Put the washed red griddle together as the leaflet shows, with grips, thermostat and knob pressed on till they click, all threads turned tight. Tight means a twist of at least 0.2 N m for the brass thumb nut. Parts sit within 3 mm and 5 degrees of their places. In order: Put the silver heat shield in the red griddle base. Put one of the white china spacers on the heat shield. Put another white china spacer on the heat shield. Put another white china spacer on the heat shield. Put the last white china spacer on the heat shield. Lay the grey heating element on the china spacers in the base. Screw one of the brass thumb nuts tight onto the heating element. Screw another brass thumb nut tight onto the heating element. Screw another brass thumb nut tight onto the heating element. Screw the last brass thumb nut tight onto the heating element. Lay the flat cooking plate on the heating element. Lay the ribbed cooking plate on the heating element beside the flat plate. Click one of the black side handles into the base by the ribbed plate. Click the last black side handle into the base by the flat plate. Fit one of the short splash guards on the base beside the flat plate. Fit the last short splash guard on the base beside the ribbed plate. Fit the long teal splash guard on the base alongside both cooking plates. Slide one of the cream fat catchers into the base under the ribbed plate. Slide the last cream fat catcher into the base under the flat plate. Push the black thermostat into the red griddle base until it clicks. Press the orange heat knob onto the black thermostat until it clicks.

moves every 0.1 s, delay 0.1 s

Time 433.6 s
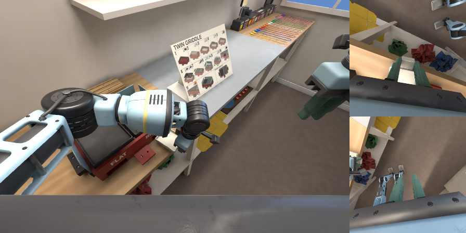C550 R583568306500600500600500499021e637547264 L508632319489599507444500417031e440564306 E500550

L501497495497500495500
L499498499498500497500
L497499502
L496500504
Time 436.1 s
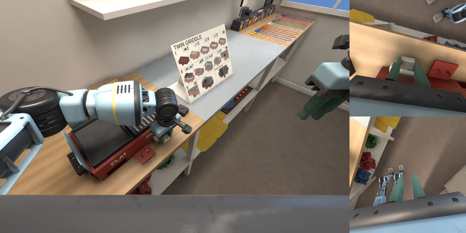C550 R583568306500600500600500499021e637547264 L490631329495600504431499428031e421562304 E500550

L490500510
L491500509
L495500505
hold
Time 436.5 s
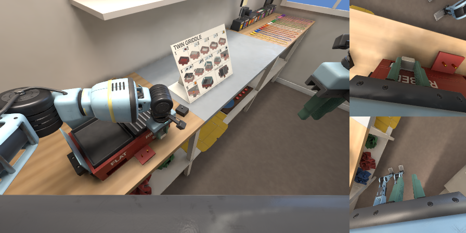C550 R583568306500600500600500499021e637547264 L485631333495600504431500428031e418561304 E500550

hold
L499500501500500500513
hold
hold
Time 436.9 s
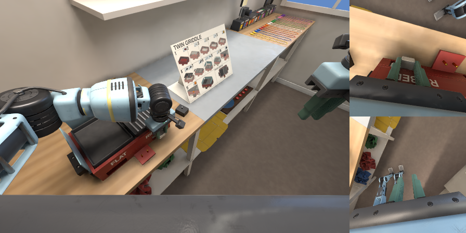C550 R583568306500600500600500499021e637547264 L485631334496600504430500428034e417561304 E500550

hold
L504494496
L510483490
L513477488
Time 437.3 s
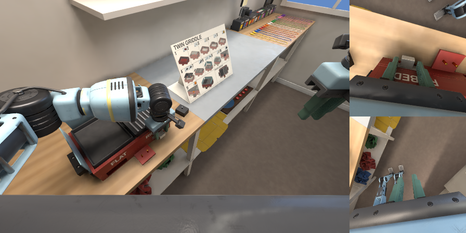C550 R583568306500600500600500499021e637547264 L485630333495600504431499428044e418561304 E500550

L512479488e506487504
L508486492
L503493497
hold
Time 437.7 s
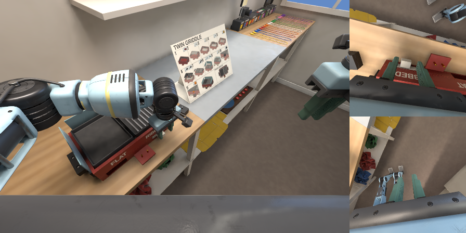C550 R583568306500600500600500499021e637547264 L490622329495600504430500428044e420556305 E500550

hold
hold
B498501500
B491505500
B481511500
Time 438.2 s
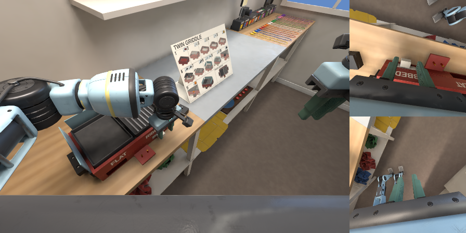C550 R582568306500600500600500499021e637547264 L490621328495600504430499428044e420556305 E500550

B470517500
B461521499
B455525499
B449528500
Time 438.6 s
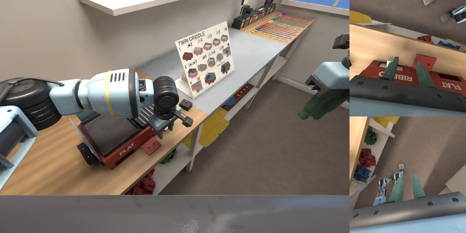C550 R583568306500600500600500499021e637547264 L490621328495600504430499428044e420556305 E500550

B446530500
B444532499
B444531499
B446530500
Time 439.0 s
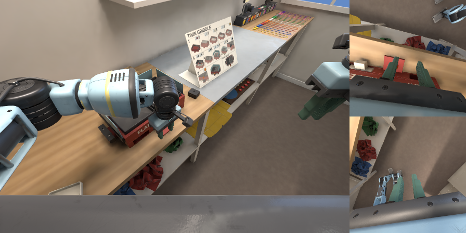C550 R583568306500600500600500499021e637547264 L490621329495600504430499428044e420556305 E500550

B450528500
B456525500
B462521499
B471516499
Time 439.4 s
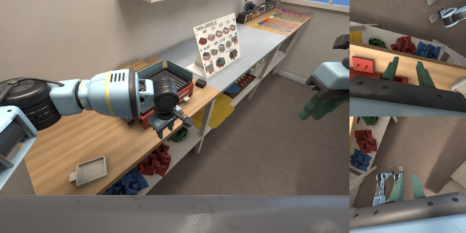C550 R583568306500600500600500499021e637547265 L490621329496600504430500428044e420556306 E500550

B480511500
B490506500
hold
hold
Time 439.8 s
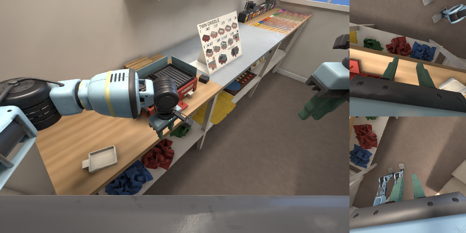C550 R583568306500600500600500499021e637547265 L490621329496600504430500428044e420556306 E500550

hold
hold
hold
hold
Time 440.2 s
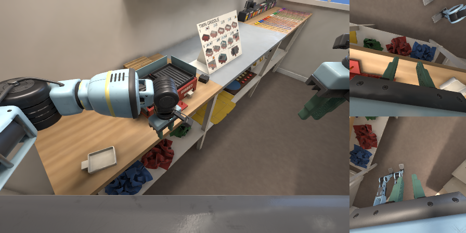C550 R583568306500600500600500499021e637547264 L490621329495600504430499428044e420556305 E500550

hold
L499500500500501500504
L494500498501504500500
L489500497501508500500
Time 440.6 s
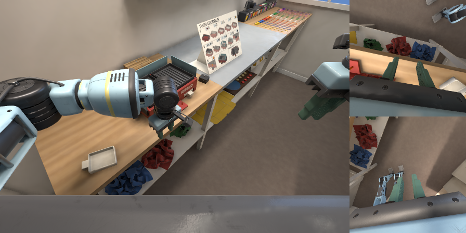C550 R583568306500600500600500499021e637547264 L490621328496600504430499429045e419556305 E500550

L483501495502512500500
L478502493503516499500
L476502492503517499500
L475501492503518499500
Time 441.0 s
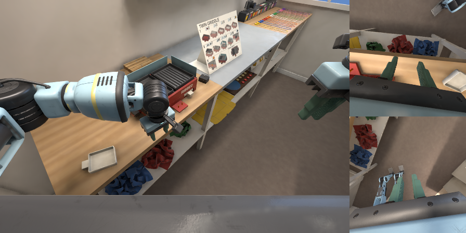C550 R583568306500600500600500499021e637547264 L484621327496600507421501439048e411556303 E500550

L476501493503518500500
L476501493503518500500
L476502492502518500500e472494486
L476502492502518499500e472494484
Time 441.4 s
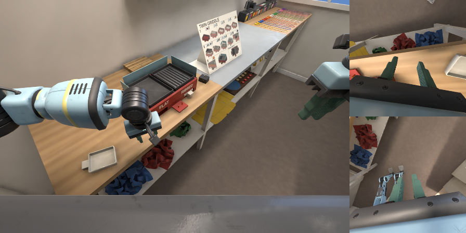C550 R583568306500600500600500499021e637547264 L472622323501599513406505467048e398555297 E500550

L476501492503517499500e472496482
L476501492503517500500e473497481
L476501492503518500500e474497480
L476502492503518500500e473496478
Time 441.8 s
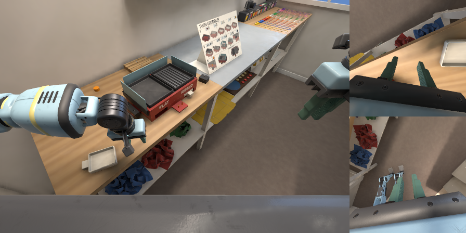C550 R583568306500600500600500499021e637547264 L462623319506598516400507493048e386553290 E500550

L476502492503518499500
L476500492503518499500
L476501491502518500500
L476502492503518500500
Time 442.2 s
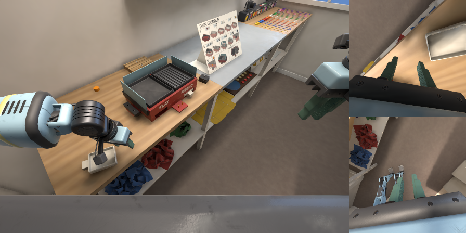C550 R583568306500600500600500499021e637547264 L451623315512597519403508521048e375551279 E500550

L476502492503518499500
L476502491503518499500
L476501491503517500500
L476501491503518500500
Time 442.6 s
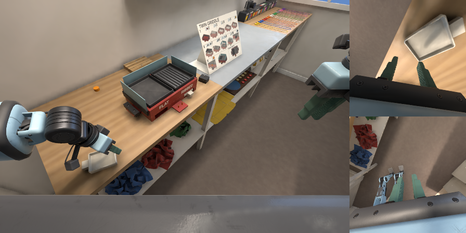C550 R583568306500600500600500499021e637547264 L441624312518596519412507547048e365550266 E500550

L476501492503518500500
L475502491503518500500
L476502491502518499500
L476501491502518499500
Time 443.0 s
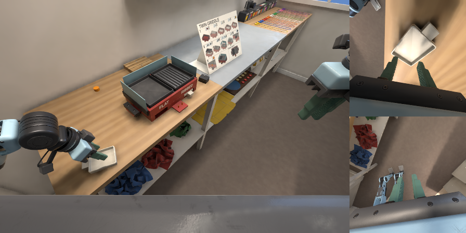C550 R583568306500600500600500499021e637547264 L430624308524595519428504569048e359549252 E500550

L476501491503518500500
L477501492503518500500
L480501493502515500500
L485501494502512500500
